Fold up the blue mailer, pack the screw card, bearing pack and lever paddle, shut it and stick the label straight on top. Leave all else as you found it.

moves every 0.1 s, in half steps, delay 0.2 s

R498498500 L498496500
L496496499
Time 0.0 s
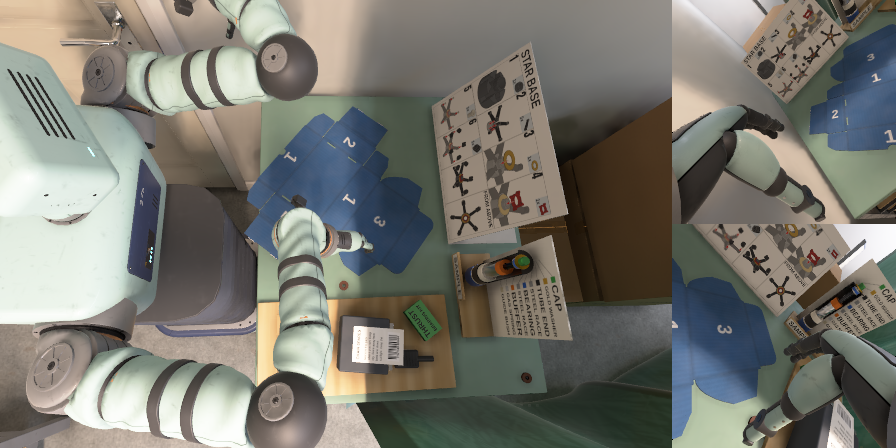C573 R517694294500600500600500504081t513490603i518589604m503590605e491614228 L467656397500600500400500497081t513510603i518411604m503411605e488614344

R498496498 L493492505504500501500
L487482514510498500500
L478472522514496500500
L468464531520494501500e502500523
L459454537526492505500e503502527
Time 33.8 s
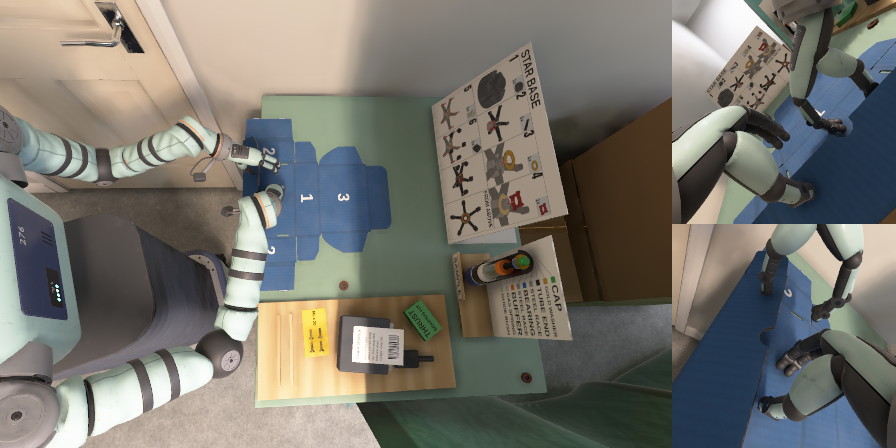C573 R473728328497599489530511595036t513515604i518563605m503564605e455690240 L467719349532595499405532504053t512495604i518429605m504430606e367718349

L435494523t500494500
L441512536500496502500t500498500
L459526550499488508500t499502501
Rm499503501 L479530559500486512500t499505501
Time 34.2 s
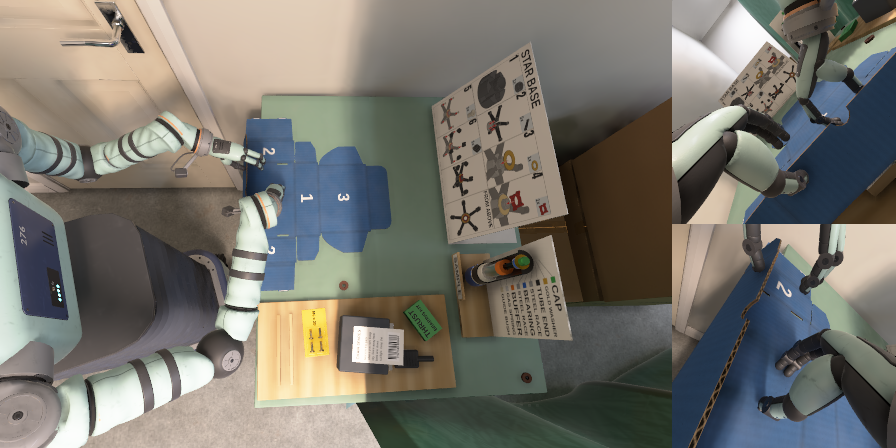C573 R473728328497599489530511595036t513515604i518563606m504564606e455690240 L456716351540591498409541506040t513482603i518429605m504430606e353718351

Ri502515500 L495528562500490512500t500508501
Rm499502501 L503528563500494510500t500508500e506492525
L505528564501496508500e510492526
L505520550501496506500
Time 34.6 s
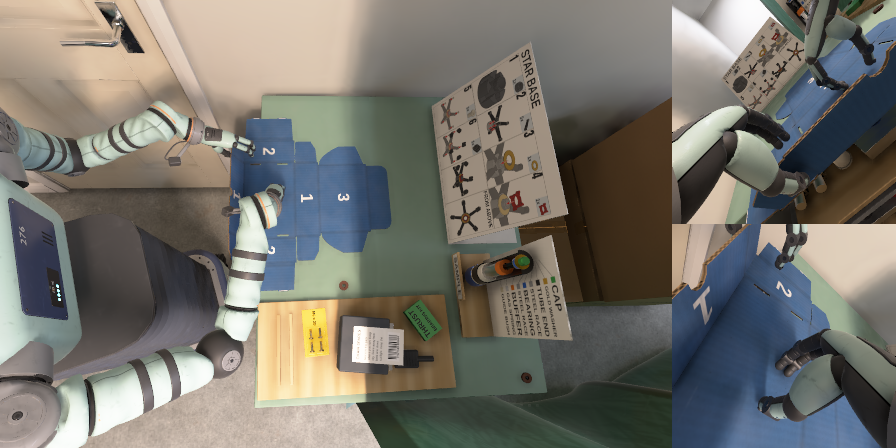C573 R473728328497599489530511595036t513515604i518563606m504564606e455690240 L450722363534594500406534498044t513486605i518429605m504430606e348716355

L504508525
Ri502516500 L501500506t500501500
hold
hold
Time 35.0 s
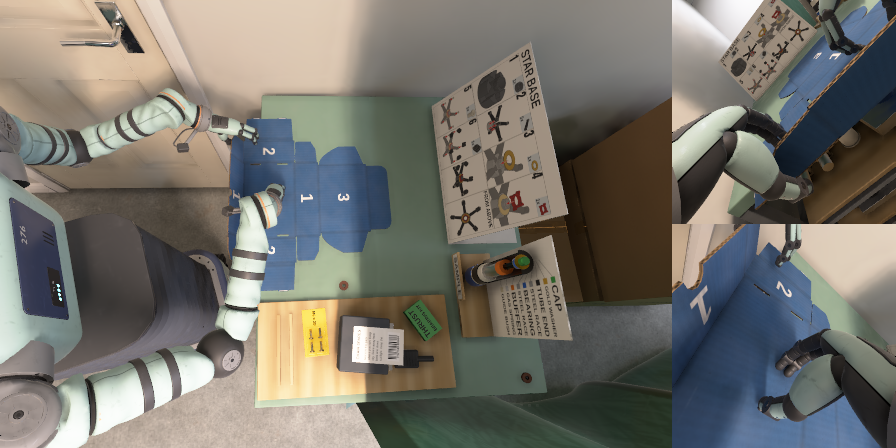C573 R473728328497599489530511595035t513515604i518562605m504564605e455690240 L451726373530595501405530496049t513491604i518429605m504430606e349715359

Ri502516500
hold
Ri502517500 L502502500
hold
hold
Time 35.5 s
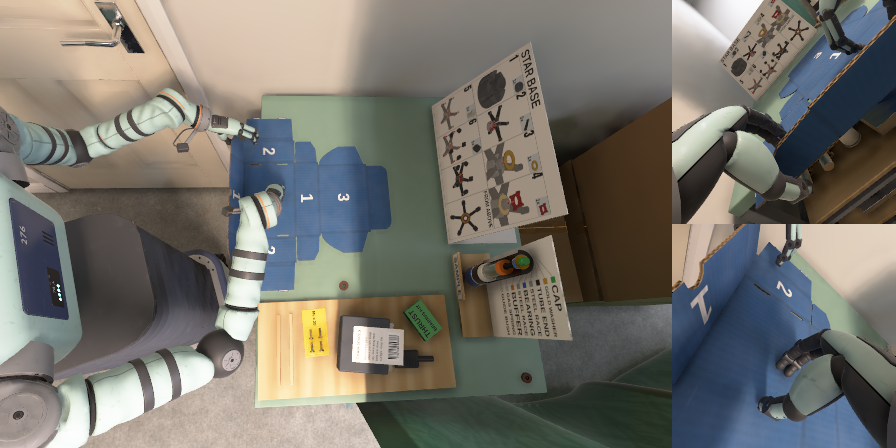C573 R473728328497599489530511595036t513515604i518563605m504564605e455690240 L451726373530595502405530496050t513492604i518429605m504430606e349715359

hold
L530490501499500504500
L559480498499500506500
L567476487499500508500
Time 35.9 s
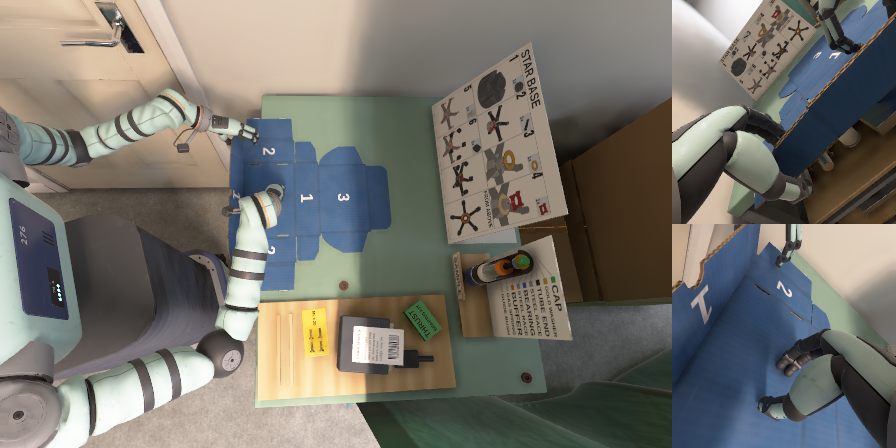C573 R473728328497599489530511595036t513515604i518563605m503564605e455690240 L452726373529596502404529496050t513492604i518429605m504430606e349715359

Ri501516501 L562478472499500508500
Ri501516501m499502502 L549480454500500510500
L533486441500500512500e556502471
Ri501516500 L515494436500498514500t501499500
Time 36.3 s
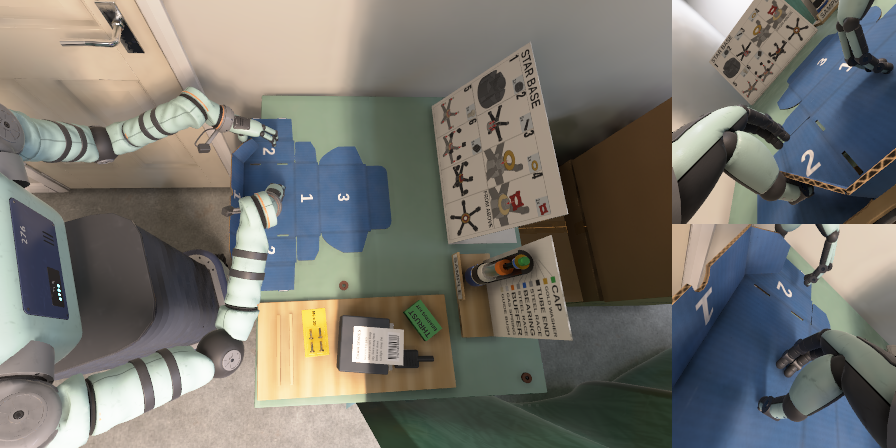C573 R473728328497599489530511595036t513515604i518564605m503564605e455690240 L465722369523597501403523496050t512493604i518429605m504430606e365714362

L500502433499500518500
Rm500502501 L482512442499500520500
Ri501515500 L471518454499500520500
L471518468499500516500
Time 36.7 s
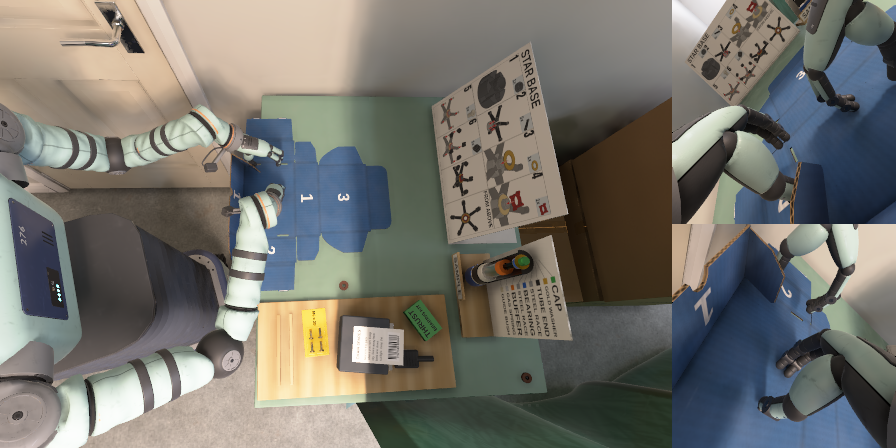C573 R473728328497599490530511595036t513515604i518564606m503564606e455690240 L467721354511599501401511496050t512492604i518429605m504430606e374715355

L477514482500500512500
Rm500502500 L485510491
Lt501500501
hold
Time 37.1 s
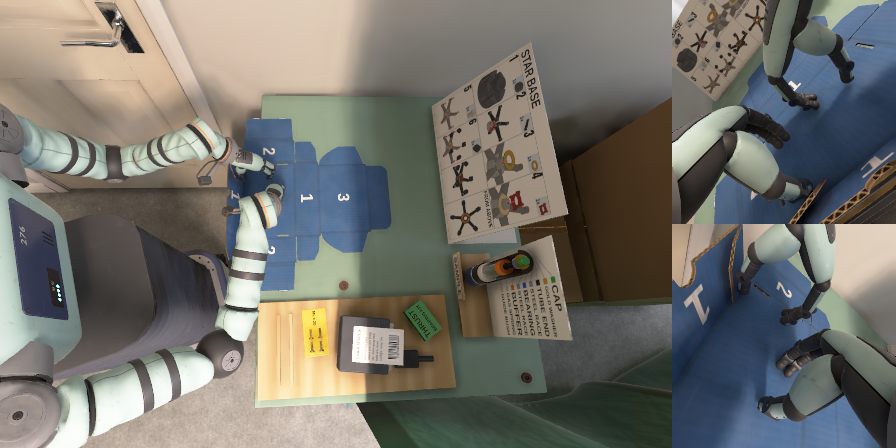C573 R473728328497599490530511595036t513515604i518564606m503564606e455690240 L461725348501600500400501495048t512491604i518429605m504430606e373716350

hold
R499522496t500495500i501520498m500507500 L527488497500500502500t501502500e527488519
R497522493t500489500i501527496m500514499 L548474492499498504500t501503500e557478524
R497522491t500484500i501534493m500522499 L543448499499494508500
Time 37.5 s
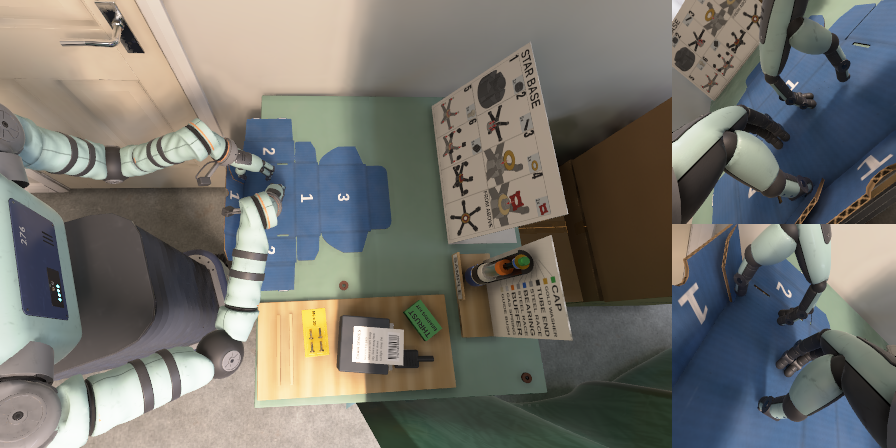C573 R473728328496599490530511595038t513514604i518565606m503565605e455690239 L463724347500600500400500496048t513491605i518429605m504430606e376715352

R497518493t500487500i501535493m501523499 L534430512498490510500t500501499e576468505
R497500495494502501500i501533492m501519499 L544444538498482514500e579458514
R494480499493506503500i500512496m500516500 L560470565495474517500
R486476502496518501500i499487505 L570488575495472519500t499500500
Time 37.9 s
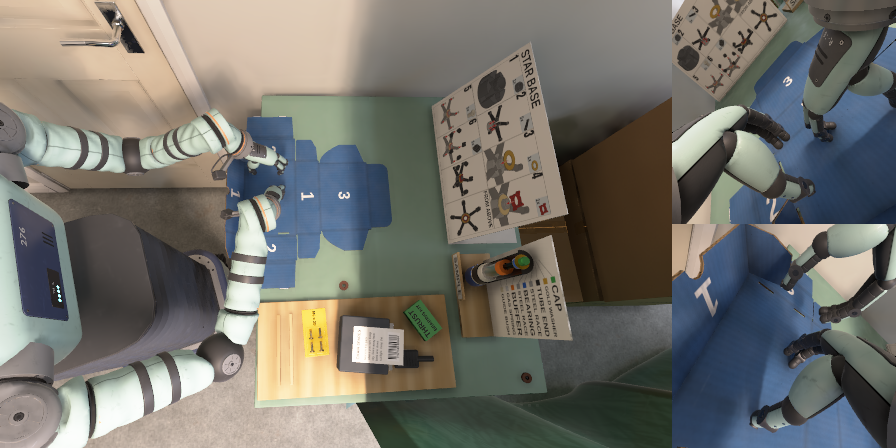C573 R472728326497599489530511595074t513500604i519595601m504578603e455691238 L471713349494600499401493489050t513492605i518429605m504430606e388711353

R472482497498530500500i499480507m500496501 L568494575497470518500
R467488494498536500500i499483505m500490501e495502505 L564500572497470518500
R466492496498536500500i500491502m500489501e503494507 L564512566495472517500
R468496496500536500500e496500510 L553536548493476519500
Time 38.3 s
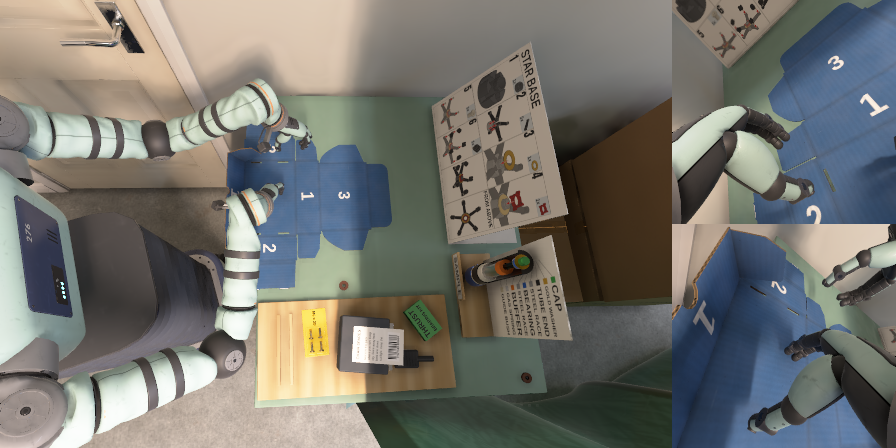C573 R468724327494599488549513586075t513498604i518584604m504587604e454691239 L488712367477597491409475466050t513492604i518429605m504430606e410694358

R472500497502532500500 L538558529492480521500
R480508497507520497500 L520560514496486513500
R491518494512506490500 L504550503499494506500
R495522495513500484500 L496528497
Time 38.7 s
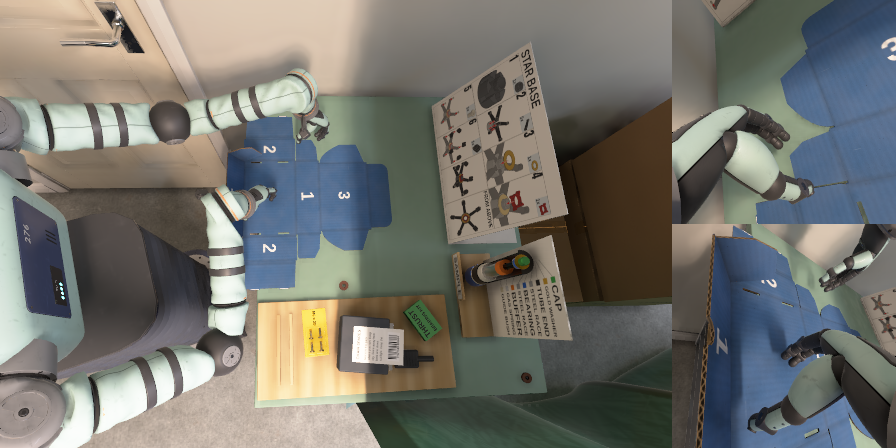C573 R463724326492599491566512574070t513498604i518581605m504581605e453692240 L496721374465592481419460456050t513492604i518429605m504430606e419681360

R495520495511500482500
R492514497506500477500
R492506497503500472500
R494506499501500482500m500499501 L489500494
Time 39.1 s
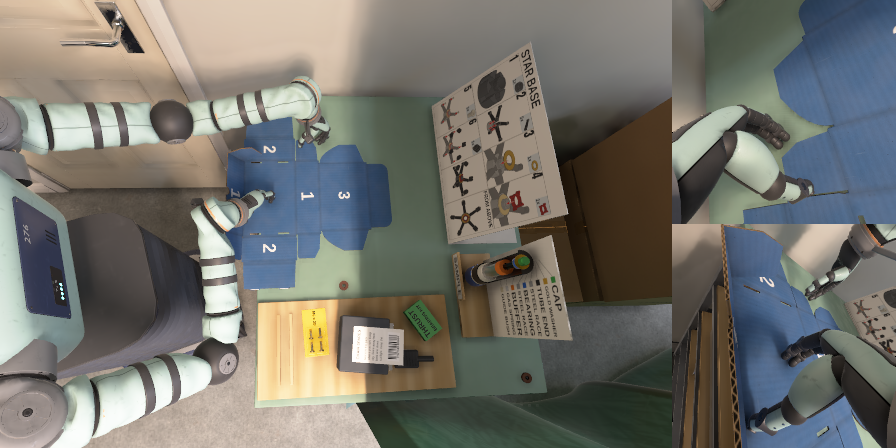C573 R462729326504600500568497574070t513498604i518581605m504581605e450697235 L496726374464591480421459455050t513492604i518429605m504430606e420680359

L482500489
L478500486
L476500486
Rm500499501
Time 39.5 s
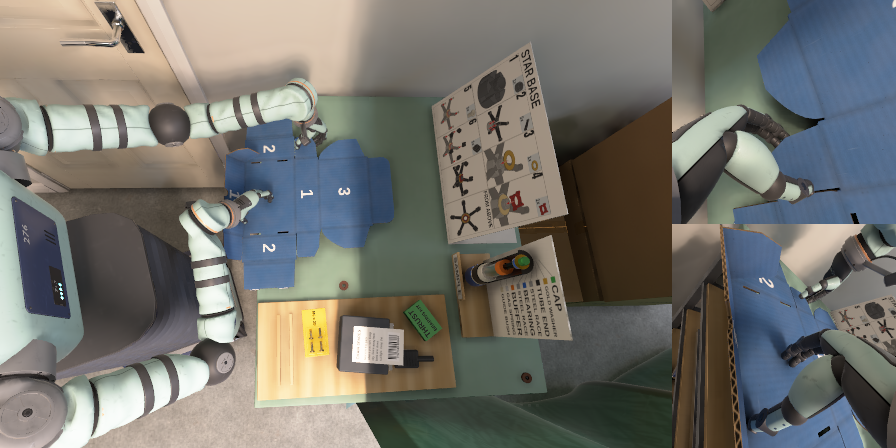C573 R461729326515599501567489573070t512498604i518581605m503581605e449698235 L494726373465592480420460455050t513492604i518430605m504430606e419683359

L494500497
hold
hold
hold
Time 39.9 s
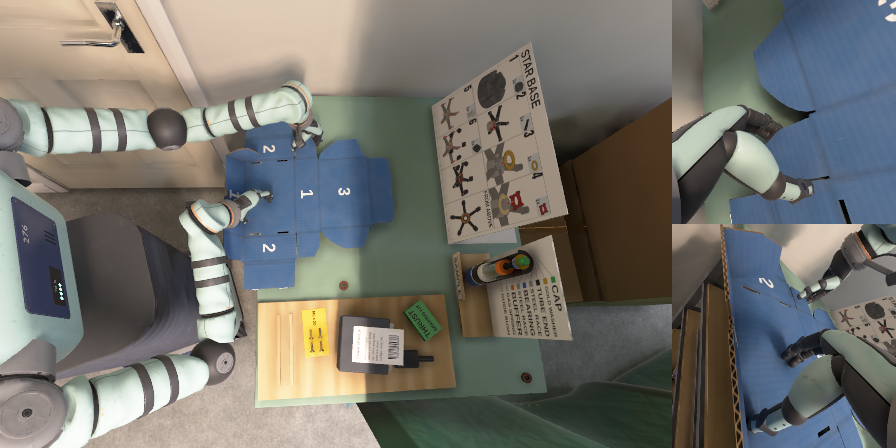C573 R461729326515599501567489573070t512498604i518581605m503581605e449698235 L492726371465592480420460455050t513492604i518429605m504430606e416686358

R503506496498500510500t502500500 L496500499
R505506497498500522500 L496496497498500500500
R506508499495500526500 L493478495491506494500
R504508499492500525500t502500501 L488458488488512490500
R502510500486500522500e511482520 L486452473494514487500i500503500
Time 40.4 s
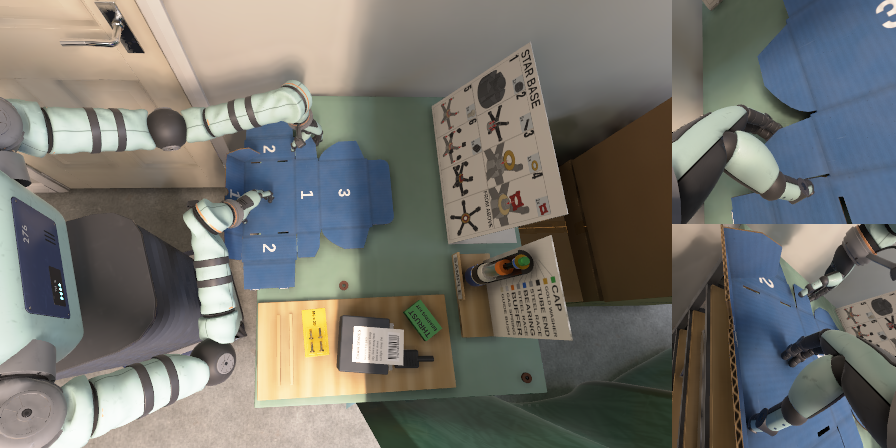C573 R462729326506600500568496574070t512498604i518581605m503581605e450697235 L492725371466592479420460456051t513492604i518427605m504430606e415687359

R502510500482500519500t500501500 L490460456504516487500
R500514498485500514500 L496474444514516488500i500504500
L498490441518518489500i500503501
Rt499499500 L500508441514520488500e481524493
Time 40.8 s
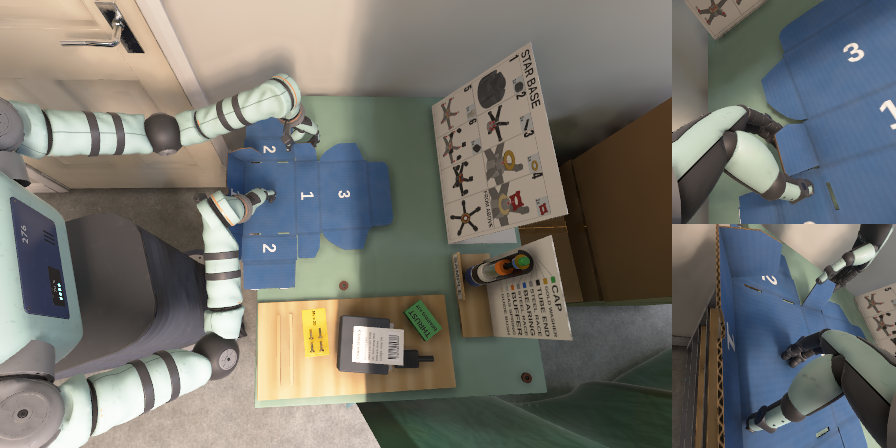C573 R462727327493599493567510573070t514498605i518581605m503581604e452694239 L489717364473595482411468466051t513492604i518429605m504430606e411693356

Rm501500502 L499522447508520487500e477522504
L499530459504516490500e479518502
Rm501500503 L499532471501512494500
L500530480501508496500
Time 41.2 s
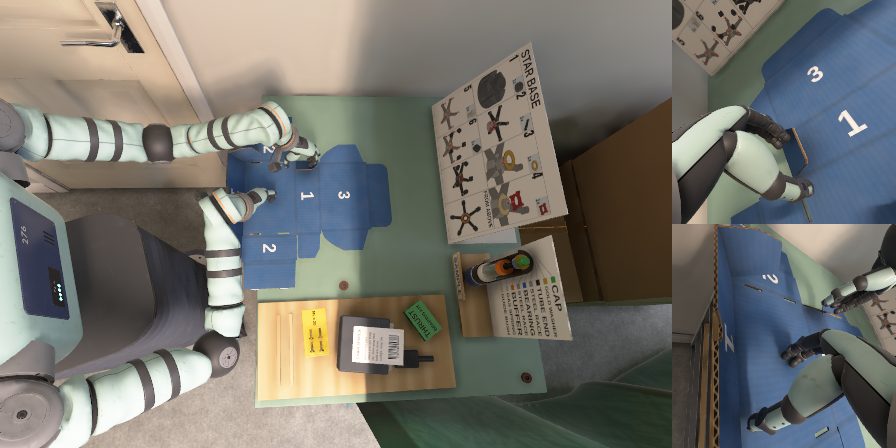C573 R462727327493599493567510573070t513498605i518581605m503580604e452694239 L489719353480598495405479475049t513492604i517431606m504430606e408697355

L500526486500504498500i501500499
L499516494498502500500i501499499
Ri499500501 L498510498
Li502498500
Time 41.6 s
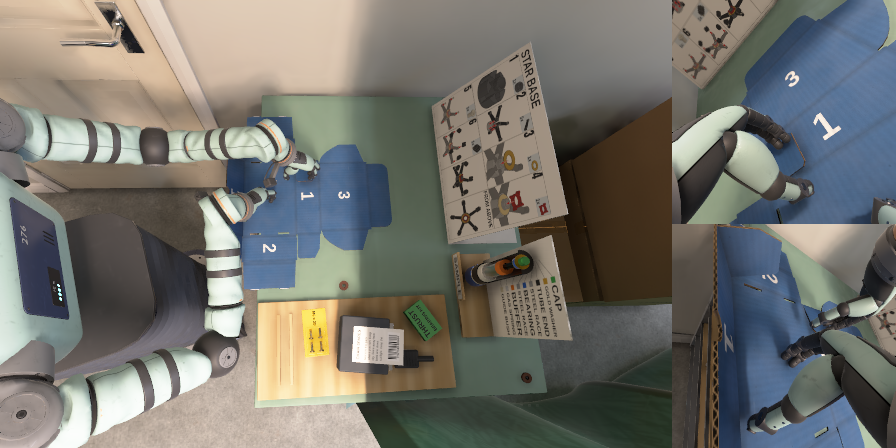C573 R462727327494600492567510573070t513497605i518580605m504580605e452694239 L490725348483599497403483481049t513492604i517432606m504430606e405700354

hold
Li503498501
Li503497501
Ri500500499m501501503 L498502500
L499474508
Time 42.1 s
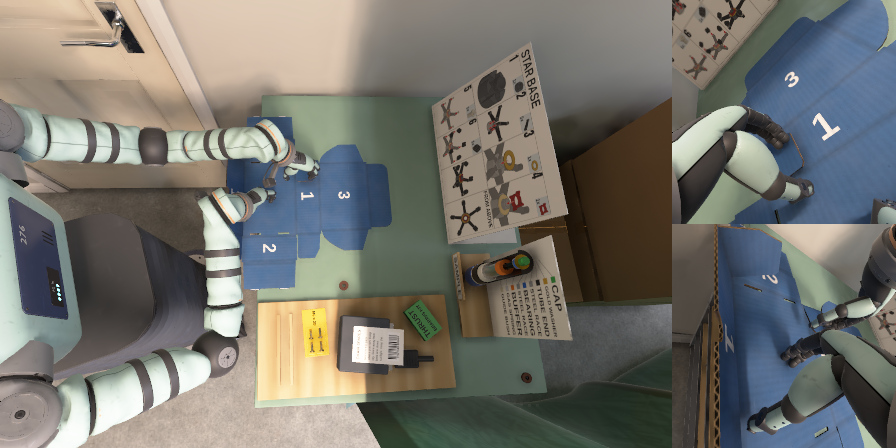C573 R462727327494600493567510573070t513497605i518580606m503580605e452694239 L489725348484599497403484481049t513492604i517431604m504430606e405700354

L497442518499496504500i503497501
L489428530499484506500i500499500
L477432541496474510500i499501500
Rm500502502 L467448549496468511500e509484516
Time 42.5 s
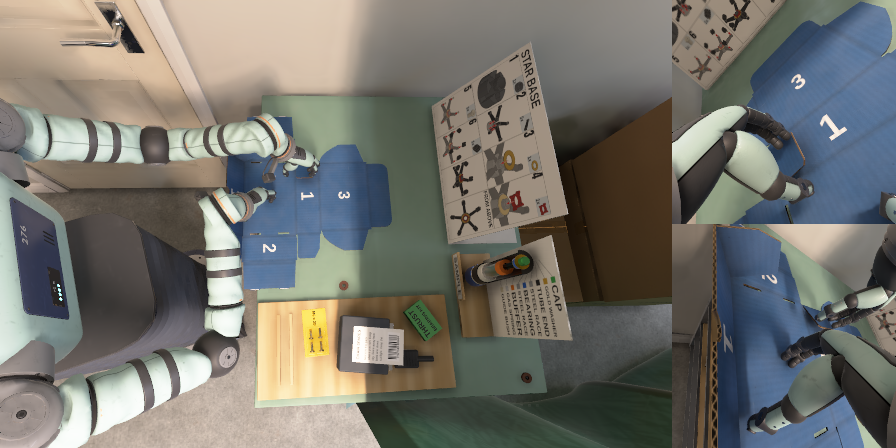C573 R462727327494600493567510573070t513497605i518580605m504579605e452694239 L489719350483598496404483480051t513492604i519428606m504430606e406699355

Rm500502502 L462464556496466511500i499501500e500488524
Rm500502502 L454484565496464511500i499501500e491502515
L447500572496464511500
Rm500503502 L442508575494466509500
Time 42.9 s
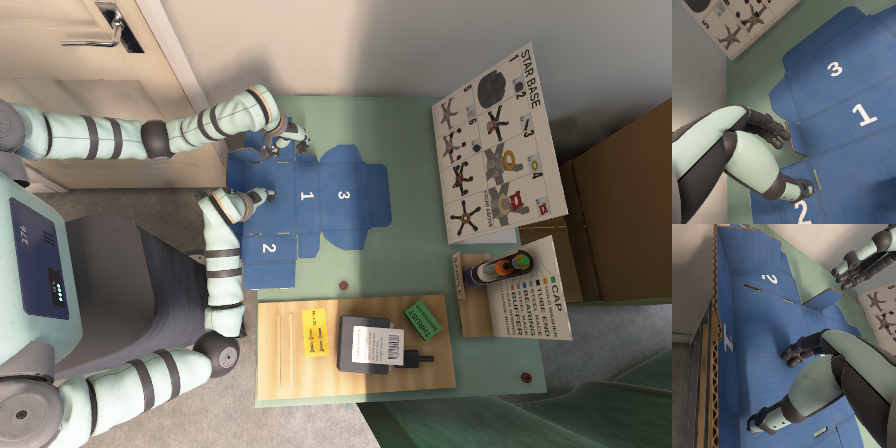C573 R462727327494600493567510573070t513497605i518580605m504580605e452694239 L482708360478597489412475460050t513492604i519429606m504430606e408696357

L440514577494466509500
L439524579494466511500
L437532578494466511500
L438540576494468509500
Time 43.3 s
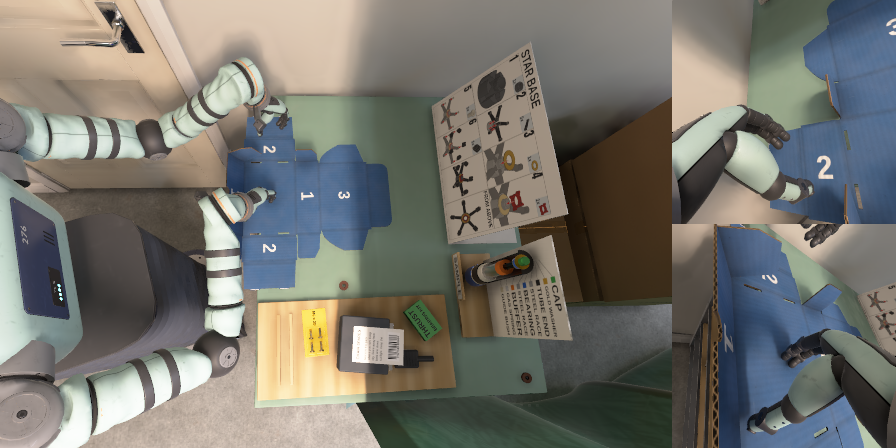C573 R462727327494600492567510573070t513497605i518580605m503580605e452694239 L468710378476594476430466437050t513492604i518429606m504430606e401700359

Rm501503502 L441546571495472507500
Rm501504502 L456556551495478505500e449512534
L472562530497486504500
L487560506
